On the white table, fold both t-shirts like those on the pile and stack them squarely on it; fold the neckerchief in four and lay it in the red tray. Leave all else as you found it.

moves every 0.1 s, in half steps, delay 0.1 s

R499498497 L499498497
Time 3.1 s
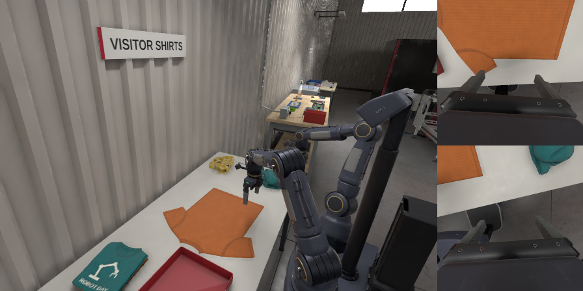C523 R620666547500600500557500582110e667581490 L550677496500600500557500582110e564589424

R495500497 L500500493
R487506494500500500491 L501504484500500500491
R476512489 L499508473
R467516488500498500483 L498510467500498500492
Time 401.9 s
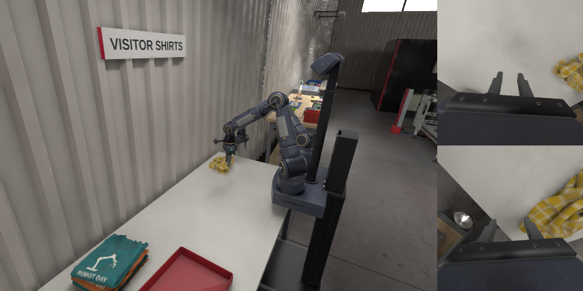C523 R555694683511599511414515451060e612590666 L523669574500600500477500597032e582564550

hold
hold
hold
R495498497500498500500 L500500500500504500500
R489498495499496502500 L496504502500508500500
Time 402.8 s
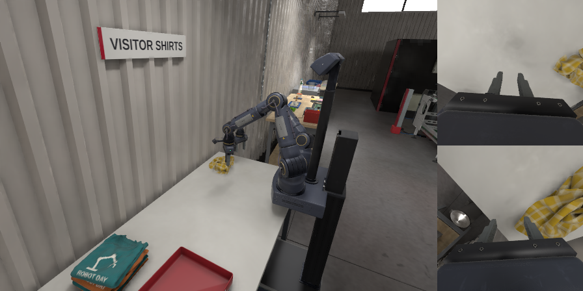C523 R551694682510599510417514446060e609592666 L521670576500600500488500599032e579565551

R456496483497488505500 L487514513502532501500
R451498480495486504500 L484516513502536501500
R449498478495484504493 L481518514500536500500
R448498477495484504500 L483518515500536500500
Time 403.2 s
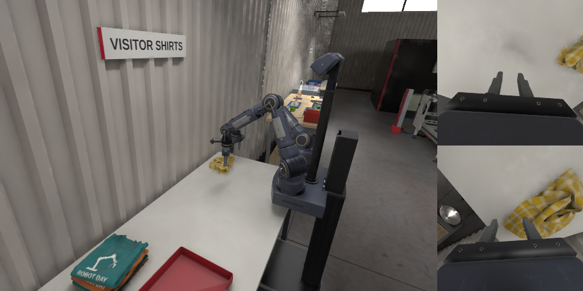C523 R541693678507600507422510438049e604597665 L518674579500600500512499599032e574568552

R446496476495482504500 L482518517500538500500
R447496475495484504492 L482516517502538501500
R446498473495484504500 L481518514500540500500
R447500475495484504500 L481518514500538500500
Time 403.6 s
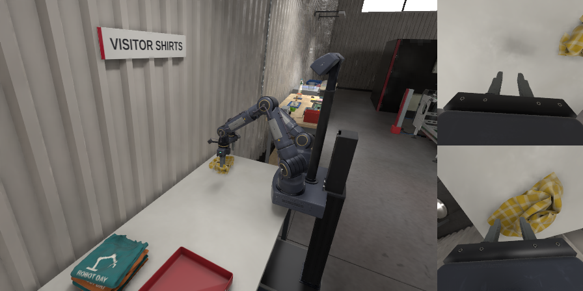C523 R529693674504600504430505429040e597602663 L514678583500600500539500592032e568571553

R446498473494482506500 L482518517500538500500
R447498475495482504496 L482518517502538501500
R442500471498482503500 L482518517502538501500
R440504467499480502500 L483518515500538500500
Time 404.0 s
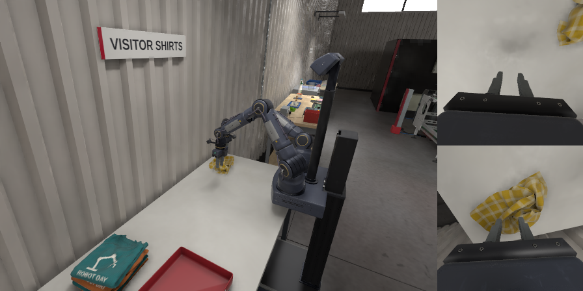C523 R518693668501600500440501420036e590609659 L509682587500600500564500577032e562576554

R435508464499478502500 L483518515500540500500
R435512464502480501500 L481518514502540501500e478524512
R439516465502480501500 L482518517502538501500e478526512
R449520468502480501500 L482518517499536502500
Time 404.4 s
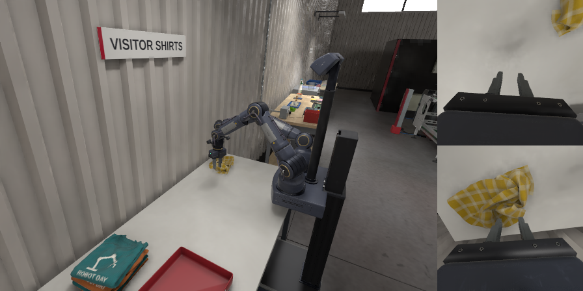C523 R504695661500600500453500412036e578620650 L505686590500600500583499555032e557580556

R465522477500480500500 L483518518500536500500
R480522487500482500500 L483516515500536500500
R491524492499486502500 L486514514502534501500
R496524495501492503500 L488512511502528501500
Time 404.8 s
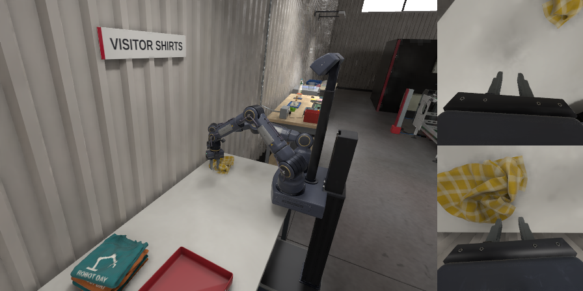C523 R496701657501600500466500406036e572630642 L501690594500600500595500531032e552585557

R501522496502494501500e498536503 L490510508500524500500
R502520497500494500500e502544508 L492508509500520500500
R504518501e502544508 L494506506500514500500e491512503
R504512501500498500500e501536503 L497504505500510500500e493510503
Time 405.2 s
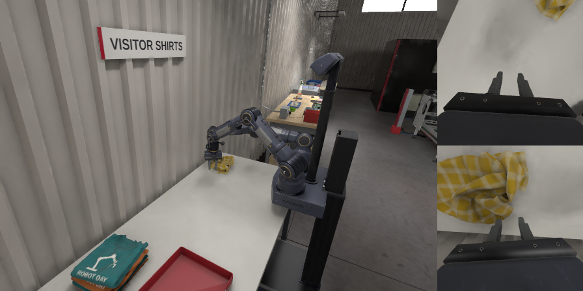C523 R496705657500600500470500404036e573637644 L499693596501600500599499515032e549588557

Re499524497 L499502502
R503500499
hold
hold
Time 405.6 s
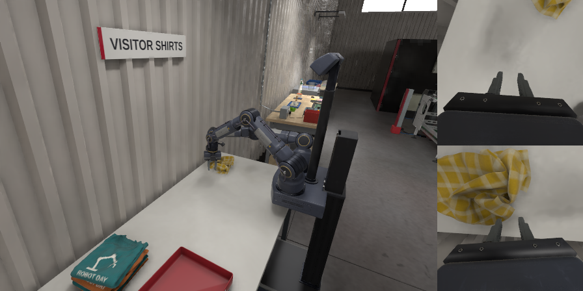C523 R496707657500600500471500404036e573640644 L498693597501600500599499511032e549589557

L503498499
hold
R506498499
L503498502
hold
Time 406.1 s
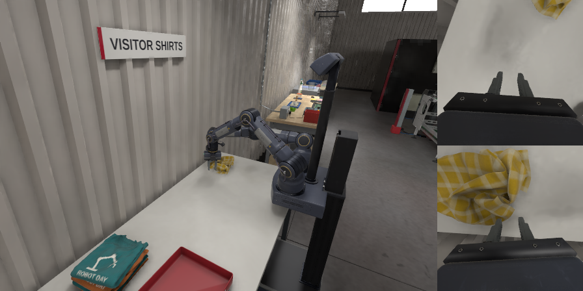C523 R496707657500600500471500404036e573640645 L498693597501600500599499511032e549589558

hold
hold
R507500497
R507502497502502501500
R507506497502506501500
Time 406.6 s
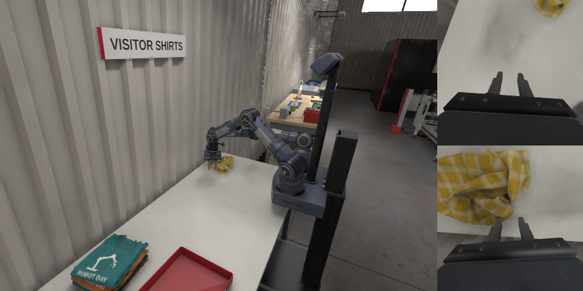C523 R496707657500600500471500404036e574640646 L498693597501600500599499511032e549589558

R508510496500508500500
R508514496500508500500
R506516494500508500500
R505516496500508500500
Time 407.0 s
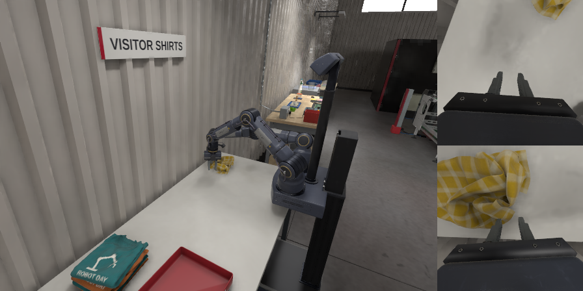C523 R497710656500600501466500406036e575641647 L498693597501600500599499511032e549589558

R505518496500510500500
R507518497500510500500
R506518499500508500500
R504518498
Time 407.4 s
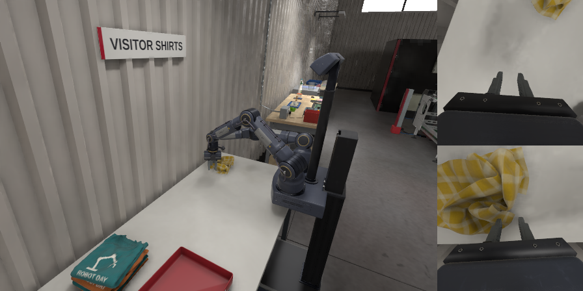C523 R497714656500600500459500409036e575643647 L498693597501600500599499511032e549589558

R504520498
R503522499
R503522499
R502514497
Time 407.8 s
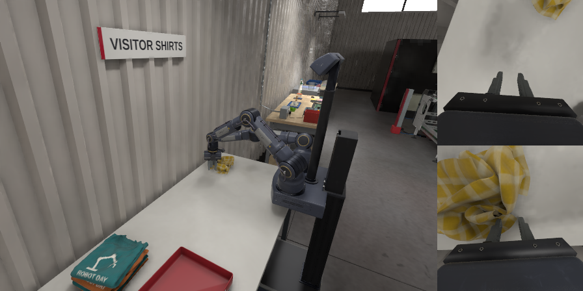C523 R498719656500600500458500409036e574646645 L498693597501600500599499511032e549589558

R504510498
hold
hold
hold
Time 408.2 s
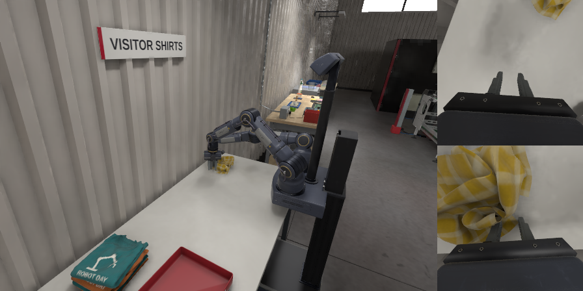C523 R498721656500600500458500409036e574647645 L498693597501600500599499511032e549589558

R503498499
R501498498
R495500497
R495502497
R499506497
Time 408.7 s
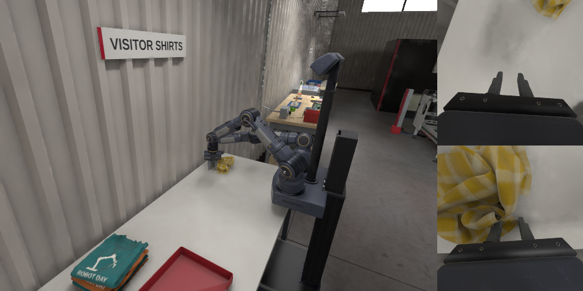C523 R496722656500600500458500409036e572648641 L498693597501600500599499511032e549589558

R504506498
R504504498
R504504501
R504504498
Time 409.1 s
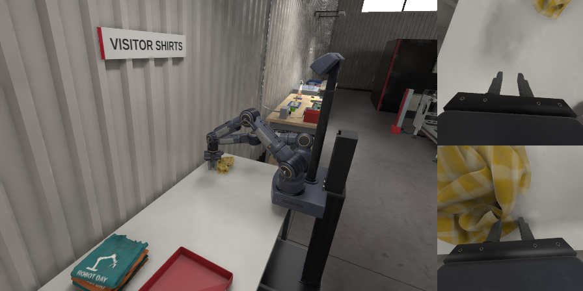C523 R496723656500600500458500409036e572649639 L498693597501600500599499511032e549589558

R506504499500500500495
R507504500
R506504502499500502491
R508504503
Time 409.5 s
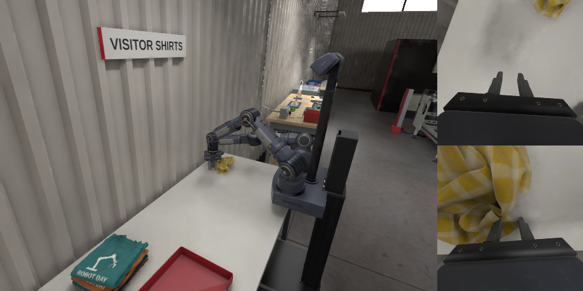C523 R496723656500600501458501409027e572649640 L498693597501600500599499511032e549589558

R508504503500500500495
R508504503
R506504502500500500495
R507504504
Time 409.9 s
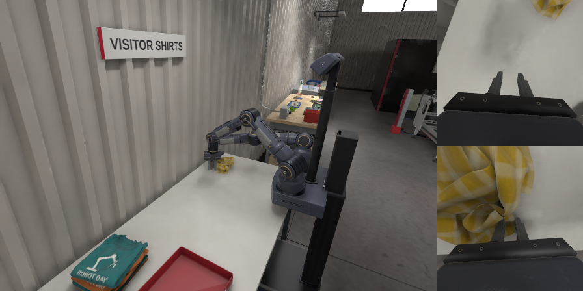C523 R497723657500600501458501409017e572649641 L498693597501600500599499511032e549589558

R506504502500500500496
R508502503
R508502503499500502496
R507504504
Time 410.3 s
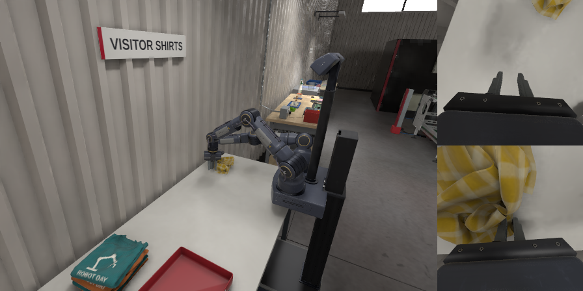C523 R497723658500600501458501409007e573649643 L498693597501600500599499511032e549589558

R507504504500500500495
R508502503
R508504503
hold
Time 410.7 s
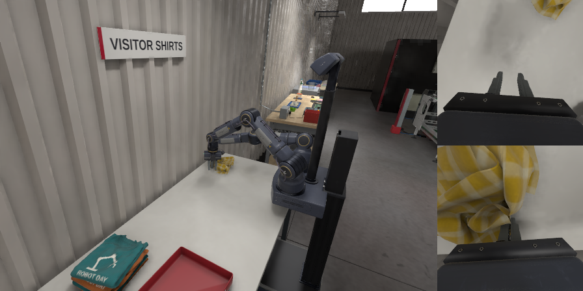C523 R498723659500600501458501409002e573648644 L498693597501600500599499511032e549589558

hold
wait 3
R504500501
R504496501500502500500
R503490499500504500500 L502498501
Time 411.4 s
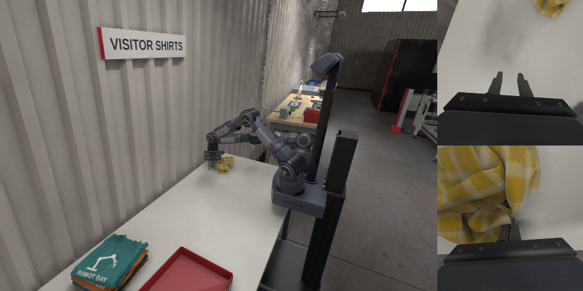C523 R498723659500600501458501409002e573648644 L498693597501600500599499511032e549589558

R503482499500504500500 L503498502
R504478498500506500500 L504498505
R504476501500506500500 L504500505
R505472503499508502500 L503500507
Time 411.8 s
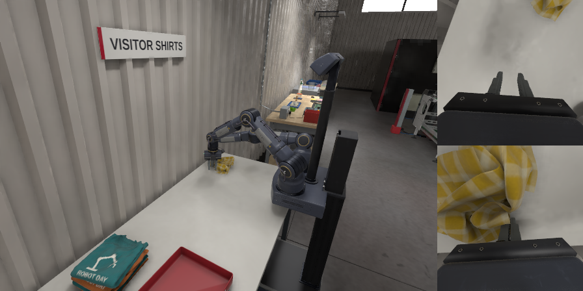C523 R498719660500600501454501411002e574646645 L499693598501600500599499511032e549589558

R507468504499508502500 L503500509
R507468504500508500500 L504500512501502503500
R507468504498510499500 L504500512
R507464507498518499500 L503500514
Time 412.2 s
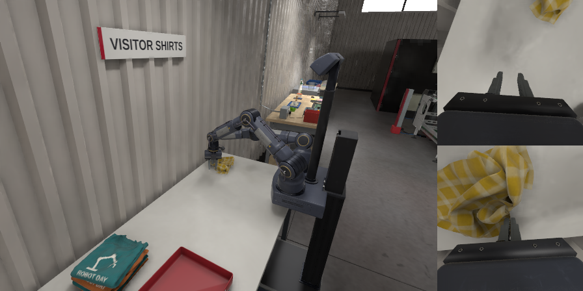C523 R498713661500600500449500414002e575642648 L499694601500600500599500510032e550590560

R509464511500524500500 L503500517
R510464514500530500500 L506500521
R512462518500532500500 L506500521
R517462521500534500500 L506500521
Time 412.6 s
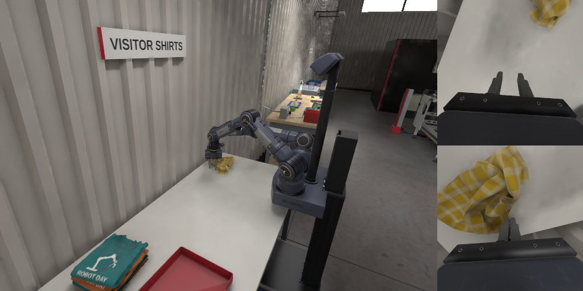C523 R500706664500600500432500426002e577637651 L500694605499600500599501510032e550592562

R519462525500534500500 L506500521
R520462528500534500500 L506500523
R521464526500534500500 L505502525
R524466528500536500500 L504502522
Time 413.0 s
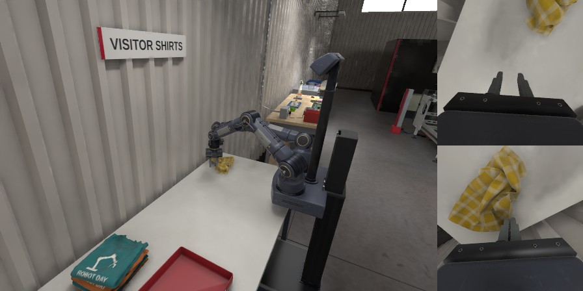C523 R503698670500600500416500446002e581632656 L500694610499600500599501510032e551594565

R524470528500534500500 L504502522
R523474527500534500500e512494518 L506502528
R523478527500534500500 L506502531
R523482527501536498500 L506504531
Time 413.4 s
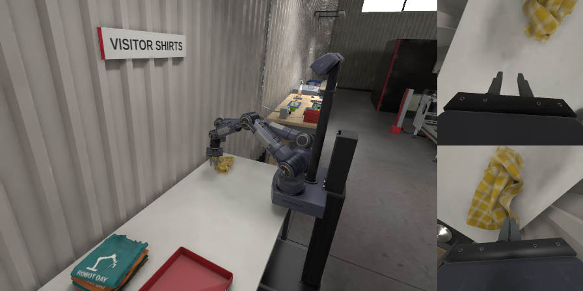C523 R508693676500600500405500469002e585628661 L501695616500600500599500510032e551598568

R522482524501536498500 L507506533
R522482524500538500500 L507508536
R526484527500538500500 L507508536
R526486527500536500500 L508508539
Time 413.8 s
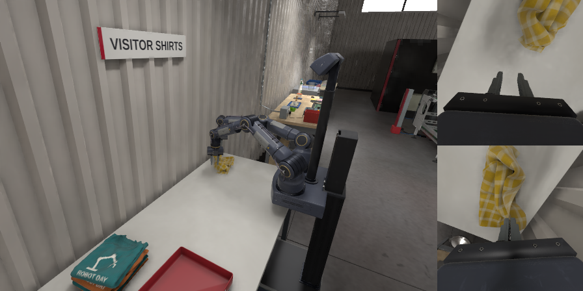C523 R512689682500600500400500496002e589625665 L502697624499600500599501510032e551603573

R526486527500536500500 L507508540
R526488527500536500500 L508508539
R526488527500536500500 L507508536
R525490524500534500500 L507508533
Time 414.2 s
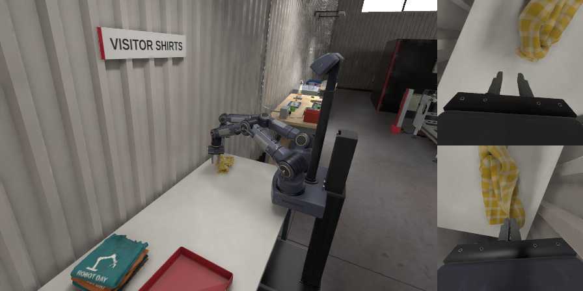C523 R517687689500600500403500522002e593623669 L504699633500600500599500510032e552611577

R523494520500530500500e516502513 L504508529
R519496518500524500500e509506511 L505506525
R516496513500518500500 L505504518500500500497
R513496509501516498500 L504502515
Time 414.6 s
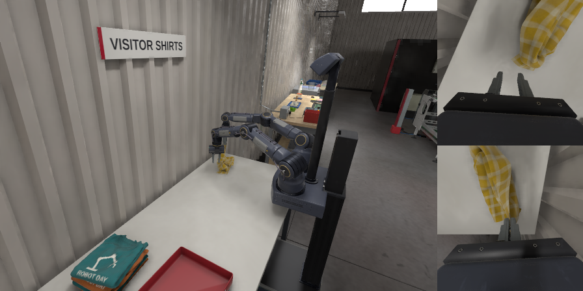C523 R521686693500600500408500540002e597622671 L505700639499600500599501510032e553618581

R510496507500512500500 L503502509
L502500504
R504498498
hold
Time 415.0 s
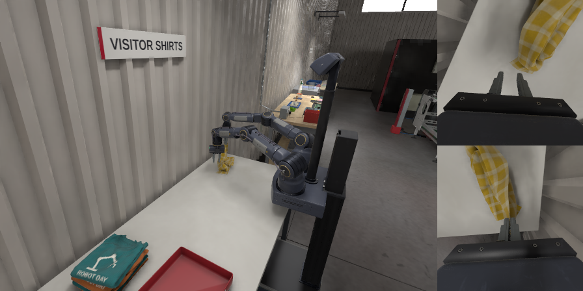C523 R522686694500600499411500545002e598622672 L505701641500600500599501510029e553620581

hold
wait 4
R501498496 L499498494
hold
hold
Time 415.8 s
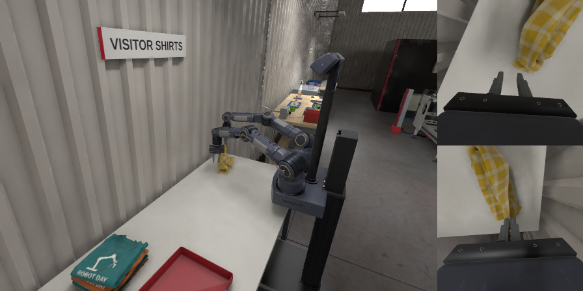C523 R522686694500600499411500545002e598622672 L504701640500600500599501510029e552620581

hold
L504502498
L506506499
L507514500
L507518500
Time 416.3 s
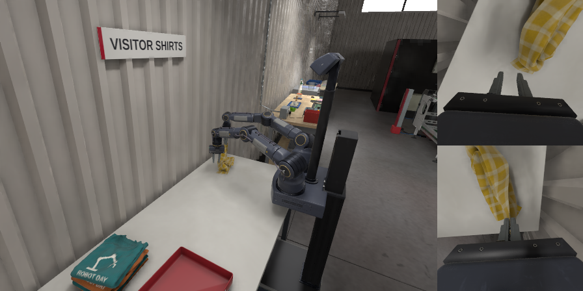C523 R522686694500600499411500545002e598622672 L505702641499600500599501510029e553621582

L507522500
L509522501
L509524501
L510524499
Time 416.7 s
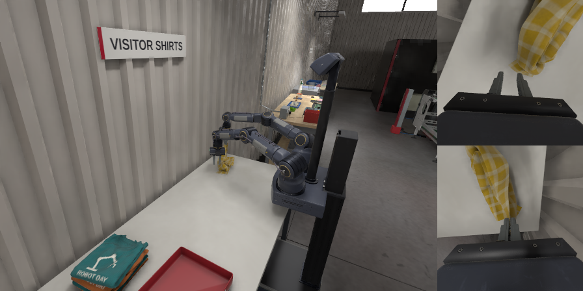C523 R522686694500600499411500545002e598622672 L506707641499600500599501510029e553624583

L508524498501498498500
L506524499503498499505
L504524498
L507524497500500500500
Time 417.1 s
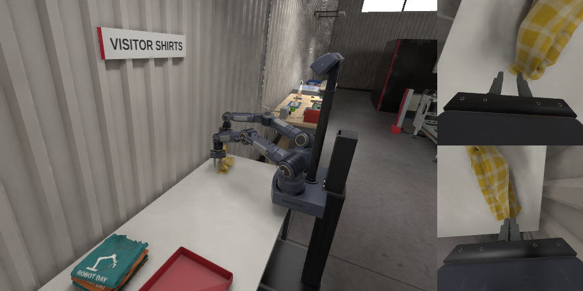C523 R522686694500600499411500545002e598622672 L507712642500600501599500511030e553627583

L507524497
L504524498
L504522498
L505520496
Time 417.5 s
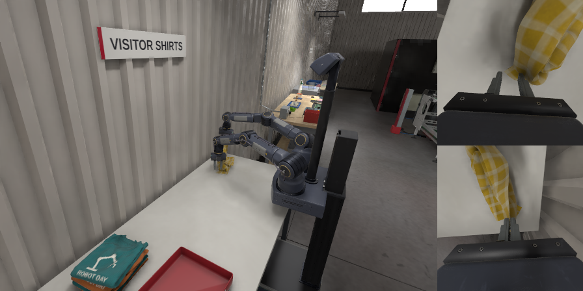C523 R522686694500600499411500545002e598622672 L508718642500600500599500511034e553631584

L504514498
L502510497
hold
hold
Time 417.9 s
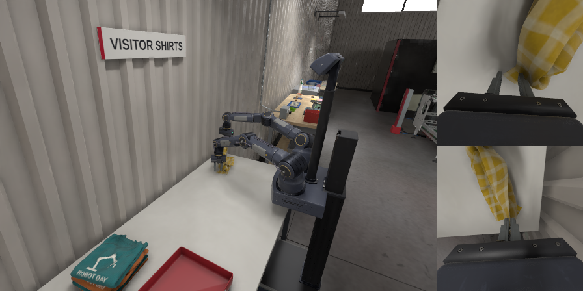C523 R522686694500600499411500545002e598622672 L509721642500600500599500511034e553632584

hold
R502494501
R504492505
R507488512
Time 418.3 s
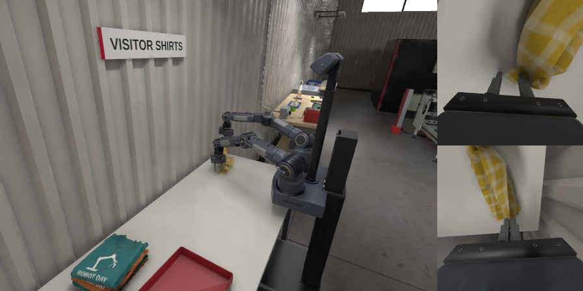C523 R522686695500600499411500545002e598622672 L509721642500600500599500511034e553632584

R509484516
R509482518
R509480518503500499500
R509480518
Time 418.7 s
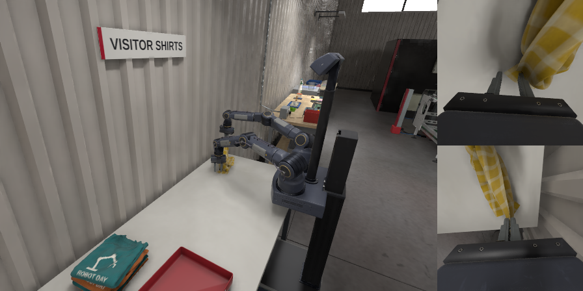C523 R524683699500600500411500545002e598621672 L509721642500600500599500511034e553632584

R509480518
R509482518
R509484518
R508486513
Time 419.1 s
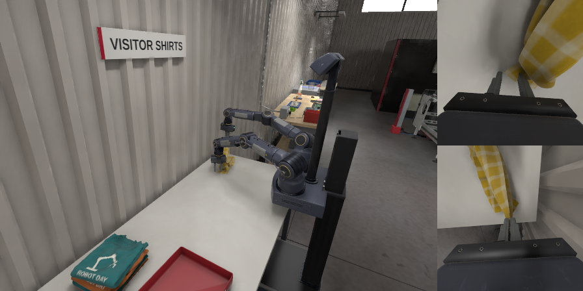C523 R526679704500600500411500545002e598620672 L509721642500600500599500511034e553632584

R504490508
hold
hold
hold
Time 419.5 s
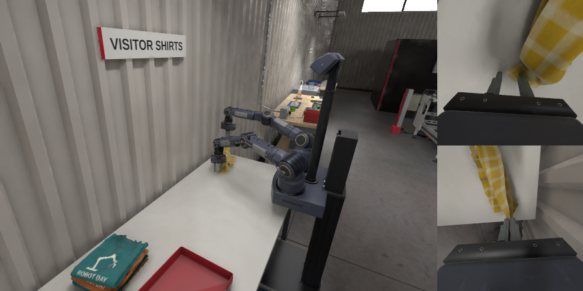C523 R526678705500600500411500545002e597620671 L509721642500600500599500511034e553632584

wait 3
L502500497
L504502498
L504504498
L504504498
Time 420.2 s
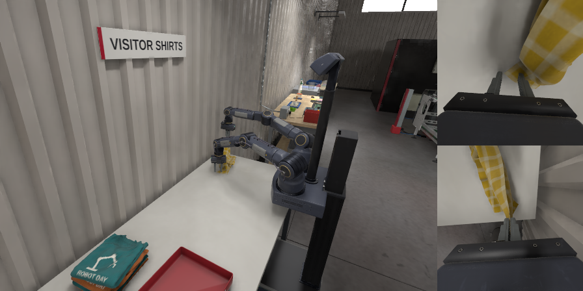C523 R526678705500600500411500545002e597620671 L509722642500600500599500511034e553633584

L502502497
L501502496
L501504496
L502506497
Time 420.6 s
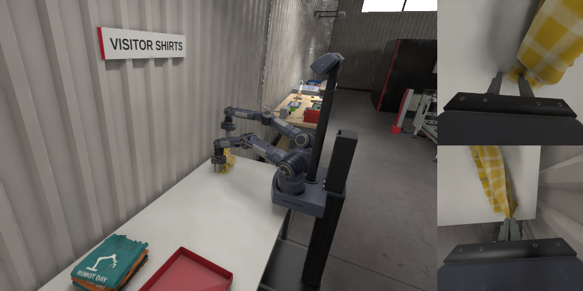C523 R526678705500600500411500545002e597620671 L509723642500600500599500511034e553634584

L503506495500500500495
R502498497 L505506496
L508506496500500500489
hold
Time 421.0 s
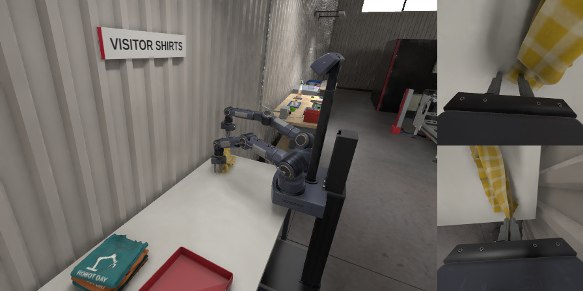C523 R526678705500600500411500545002e597620671 L509723642500600501599500511034e553633584

L508504496499500502490
L508504496499500502493
L508504496499500502490
L509504497
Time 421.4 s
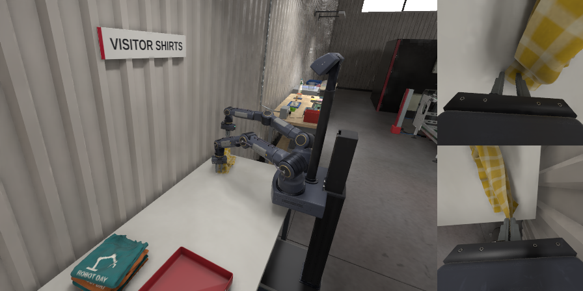C523 R526678705500600500411500545002e597620671 L510723643500600501599500511024e554632584

L509504497498500499490
L511506495498500499490
L507504493500500500493
L511504495500500500493
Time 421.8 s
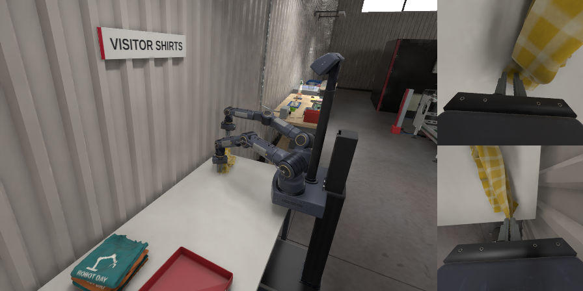C523 R526678705500600500411500545002e597620671 L512723643500600501599500511013e554631585

L509506497500500500493
hold
L503504495497500501495
hold
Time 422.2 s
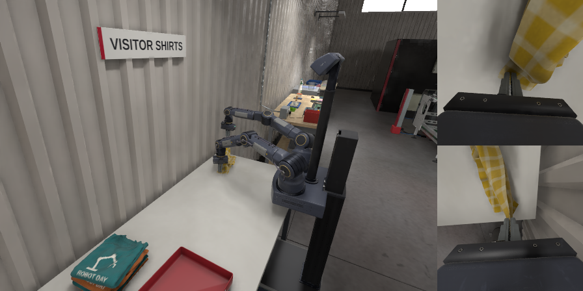C523 R526678705500600500411500545002e597620671 L512723643500600501599500511003e554630585

hold
L503504495500500500500
hold
hold
